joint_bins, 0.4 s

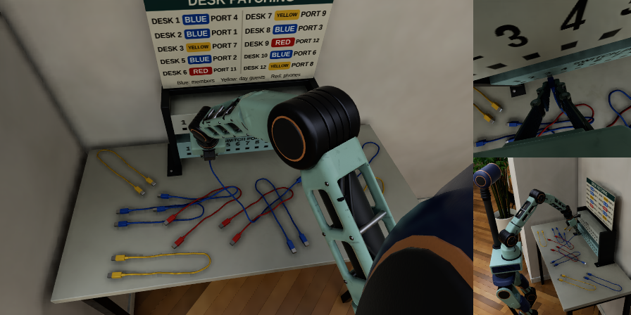R joints -32 46 5 87 -30 28 50, 608 338 97, 41 6 -91, 15 -99 0, 13. Torso joints 402. Base. Camera -1 252 820, 64 -1 -77, 1 -100 2

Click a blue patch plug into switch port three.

132 135 131 116 130 132 122 0 128 128 128 128
